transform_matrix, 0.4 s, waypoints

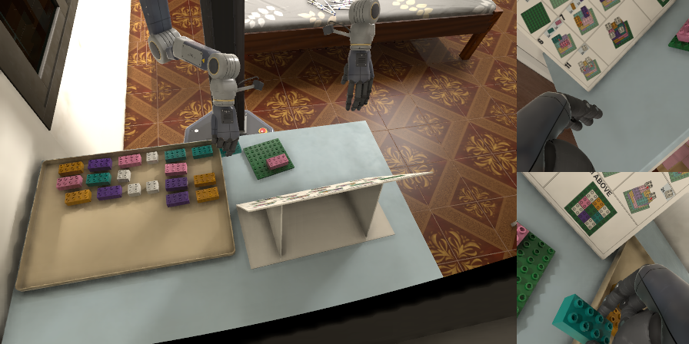R 479 25 74, 5 -20 -98, 97 24 0, 13, tips 15 27 124, 16 67 125, 6 43 65, -10 41 57, -22 40 52. L 303 411 132, 0 0 -100, -100 0 0, 96, tips 15 12 123, 21 -106 124, 4 -106 125, -12 -107 122, -28 -104 102. Base. Camera 1063 81 836, -55 4 -84, 2 100 4
right matrix: -0.232 0.971 0.052 0.479 0.950 0.238 -0.201 0.025 -0.207 0.003 -0.978 0.074; gripper: 0.013; thumb: 0.015 0.027 0.124; index: 0.016 0.067 0.125; middle: 0.006 0.043 0.065; ring: -0.010 0.041 0.057; little: -0.022 0.040 0.052
left matrix: 0.002 -1.000 -0.004 0.303 -1.000 -0.002 0.001 0.411 -0.001 0.004 -1.000 0.132; gripper: 0.096; thumb: 0.015 0.012 0.123; index: 0.021 -0.106 0.124; middle: 0.004 -0.106 0.125; ring: -0.012 -0.107 0.122; little: -0.028 -0.104 0.102
base: 0.000 0.000 0.000

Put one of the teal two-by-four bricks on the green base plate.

right matrix: -0.318 0.946 0.069 0.453 0.924 0.325 -0.199 0.103 -0.211 0.000 -0.978 0.073; gripper: 0.000; thumb: 0.019 0.058 0.112; index: 0.020 0.036 0.112; middle: 0.006 0.044 0.063; little: -0.021 0.040 0.052
left matrix: 0.001 -1.000 -0.004 0.303 -1.000 -0.001 0.003 0.411 -0.003 0.004 -1.000 0.132; ring: -0.013 -0.107 0.122
